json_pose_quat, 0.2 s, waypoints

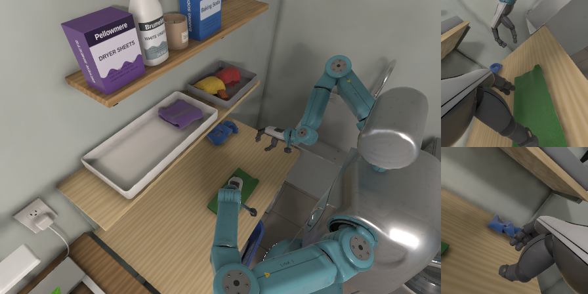R 469 -147 972, 33 11 -94, 92 -25 29, 42, tips 15 18 124, 21 76 125, 4 76 125. L 439 147 952, 10 -8 -99, -37 92 -11, 95, tips 15 8 124, 21 -102 126, 4 -102 125. Base. Camera 229 590 1787, 36 -56 -75, -82 -57 3
{"right": {"position": [0.469, -0.147, 0.972], "rotation": [0.060, 0.774, 0.608, 0.164], "gripper": 0.042, "thumb": [0.015, 0.018, 0.124], "index": [0.021, 0.076, 0.125], "middle": [0.004, 0.076, 0.125]}, "left": {"position": [0.439, 0.147, 0.952], "rotation": [0.040, -0.190, 0.980, -0.050], "gripper": 0.095, "thumb": [0.015, 0.008, 0.124], "index": [0.021, -0.102, 0.126], "middle": [0.004, -0.102, 0.125]}, "base": [0.000, 0.000, 0.000]}

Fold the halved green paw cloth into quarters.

{"right": {"position": [0.476, -0.158, 0.974], "rotation": [0.076, 0.739, 0.653, 0.148], "gripper": 0.043, "index": [0.021, 0.075, 0.125]}, "left": {"position": [0.445, 0.133, 0.947], "rotation": [0.035, -0.134, 0.990, -0.037], "thumb": [0.015, 0.008, 0.125]}}
